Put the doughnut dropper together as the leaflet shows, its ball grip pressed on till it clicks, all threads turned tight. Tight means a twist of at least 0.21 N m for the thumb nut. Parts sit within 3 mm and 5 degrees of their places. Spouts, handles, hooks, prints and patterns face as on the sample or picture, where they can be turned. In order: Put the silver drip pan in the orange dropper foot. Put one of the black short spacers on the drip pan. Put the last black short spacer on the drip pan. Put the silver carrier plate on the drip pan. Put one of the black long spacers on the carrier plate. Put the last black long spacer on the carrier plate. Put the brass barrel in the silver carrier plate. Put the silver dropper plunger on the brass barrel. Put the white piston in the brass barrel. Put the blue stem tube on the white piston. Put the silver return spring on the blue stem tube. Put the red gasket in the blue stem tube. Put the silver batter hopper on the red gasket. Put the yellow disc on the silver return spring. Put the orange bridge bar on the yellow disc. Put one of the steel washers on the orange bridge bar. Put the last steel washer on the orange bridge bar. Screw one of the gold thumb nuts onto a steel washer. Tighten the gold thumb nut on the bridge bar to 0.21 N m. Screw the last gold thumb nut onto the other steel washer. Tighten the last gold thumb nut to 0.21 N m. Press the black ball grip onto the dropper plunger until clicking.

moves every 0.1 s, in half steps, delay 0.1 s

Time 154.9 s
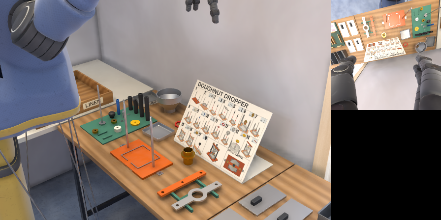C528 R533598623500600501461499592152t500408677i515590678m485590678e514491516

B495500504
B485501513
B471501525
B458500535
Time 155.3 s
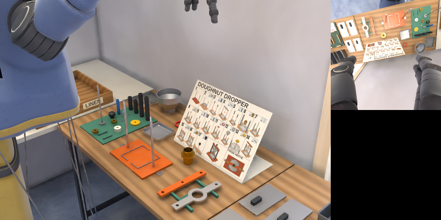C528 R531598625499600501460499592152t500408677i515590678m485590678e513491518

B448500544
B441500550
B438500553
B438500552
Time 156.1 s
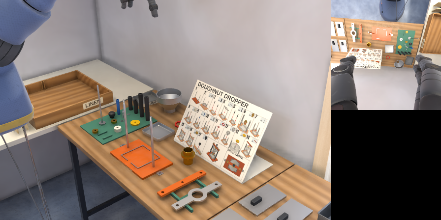C528 R471598644500600501437499578152t500408677i515590678m485590678e484491536

B484501513
hold
hold
hold
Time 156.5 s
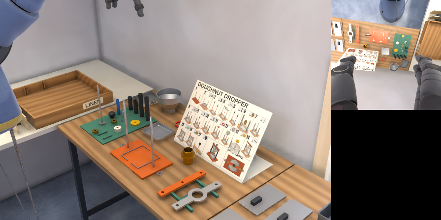C528 R461598646500600501433499574152t500408677i515590678m485590678e478491540

hold
hold
hold
hold
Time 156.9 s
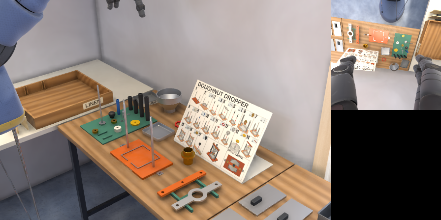C528 R461598646499600501433499575152t500408677i515590678m485590678e478491539

hold
Rt500501500i500499500m500499500
R498510502500496500500t500509500i500491500m500491500
R498522504500492500500t500512500i500488500m500488500
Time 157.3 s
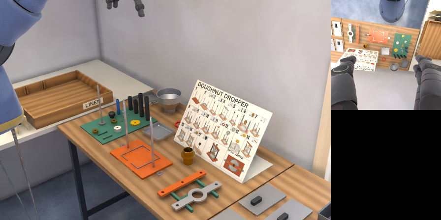C528 R461598646499600501433499574152t500408677i515590678m485590678e478491539

R502544508500486500500t500511500i500489500m500489500
R507566512500478500500t500502501i500499501m500499501
R509588518500470500500t500514503i500490502m500490502e524538533
R513602521500466498500t500500499i500498499m500498499e524542539
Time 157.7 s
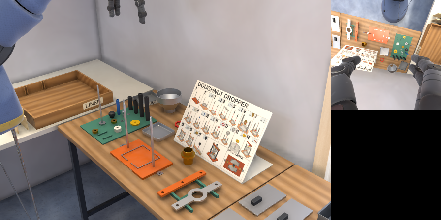C528 R462607648499600500426499567136t500420677i515578679m485578679e482496542

R513606521502466498500t500500498i500499498m500499498e528550541
R513608519502466500500t500501500i500499500m500499500e530556539
R513608519502464500500t500519502i500487502m500487502e526556541
R513608519502464500500t500499500i500501500m500501500e524558543
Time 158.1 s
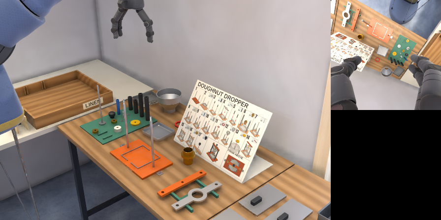C528 R466630652499600500411500546130t500423677i515575678m485575678e486505552

R513608519502464500500t500494498e522560545
R513608521502464498500e520562547
R513608521502464498500e517562549
R513608521502464500500e515564549
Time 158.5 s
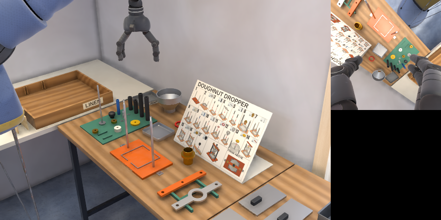C528 R470654656499600500402499521129t500423677i515575679m485575679e490517562

R513606521502466500500e514566547
R513608521502466498500e522586541
R513608521502464498500e532608530
R513608519502464500500e535622520
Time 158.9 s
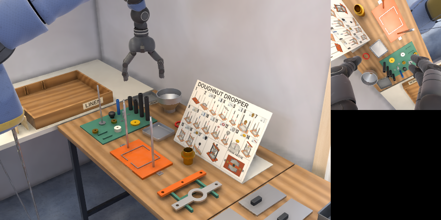C528 R473678661499600499400499495131t500422677i515576678m485576678e493531573

R515608519502464500500e525612523
R513610521502464498500e519614523
R511608523502464498500e510606530
R511608521502466498500
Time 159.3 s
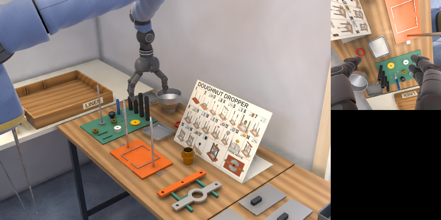C528 R477702665499600499405499468131t500422677i515576678m485576678e498555579

R513606521502466498500e499598528
R513604521502466500500e499600522
R513594517502470500500e491580526
R511576515502474498500e491568522
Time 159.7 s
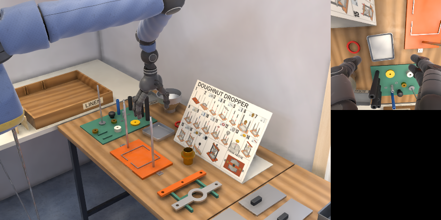C528 R480726669499600499417499445131t500422677i515576678m485576678e498575585

R507552512502482498500
R502532506502488498500e500548500
R498512504
hold
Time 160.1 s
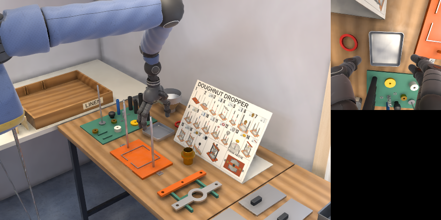C528 R483739672500600499426499433131t500422677i515576678m485576678e497586588

hold
hold
hold
hold
R498496500
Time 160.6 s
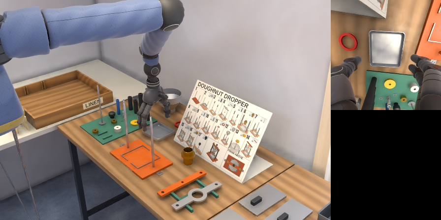C528 R482739672500600500426500433131t500422677i515576678m485576678e497587588

R496494500
hold
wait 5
R498508500t500502500
R498522500t500505501i500497501m500497501
